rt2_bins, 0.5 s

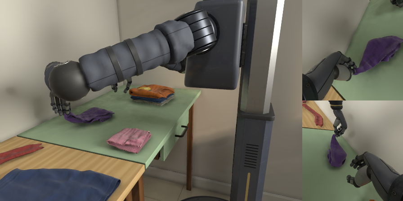R 486 -67 922, 17 6 -98, 89 41 18, 31, tips 15 25 124, 21 71 125, 4 72 125, -13 73 122, -27 75 109. L 616 168 876, 0 0 -100, -74 68 0, 0, tips 15 -48 121, 23 -59 127, 3 -53 125, -12 -49 122, -28 -50 109. Base. Camera -70 824 1201, 39 -87 -31, -92 -39 -4

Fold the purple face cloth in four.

0 121 155 106 149 84 101 160 127 120 129 128 131 129 128 130 129 128 128 128 128 128 128 128 128 128 128 128 128 255 128 128 128 128 128 128 128 128 128 128 128 128 128 128 128 128 128 128
